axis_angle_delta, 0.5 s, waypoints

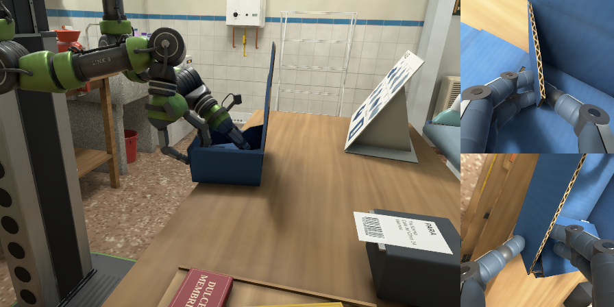R 460 -110 922, 48 11 -87, 69 57 45, 27, tips 0 -22 145, 12 18 146, -12 25 146. L 541 78 884, 56 41 -72, 56 -83 -3, 0, tips 0 6 145, 12 -10 145, -12 -6 145. Base. Camera 715 -779 1206, -23 90 -37, 97 25 3

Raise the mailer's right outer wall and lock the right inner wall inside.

right position: 0.5 0.1 0.1; rotation: 0.50 0.46 -0.73 0.2; gripper: 1.2; thumb: 0.0 0.6 -0.2; index: 0.0 -0.1 0.0; middle: 0.0 -0.5 -0.1
left position: -0.2 0.4 -1.6; rotation: -0.20 0.98 0.00 1.4; thumb: 0.0 -2.3 -1.4; index: 0.0 2.0 -0.8; middle: 0.0 1.7 -0.8
base: 0.0 0.0 0.0
